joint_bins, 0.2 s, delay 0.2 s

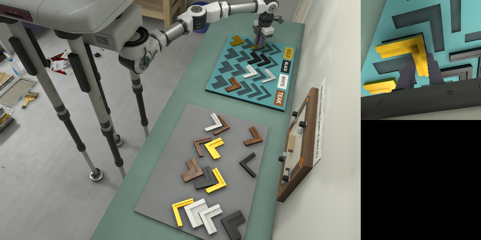R joints -71 95 92 42 86 92 -16, 685 536 44, 0 0 -100, 71 -70 0, 22. Torso joints 600. Base. Camera 721 -730 896, -22 58 -79, 93 36 0

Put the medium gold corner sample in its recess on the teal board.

128 126 129 128 129 126 128 28 128 128 128 128
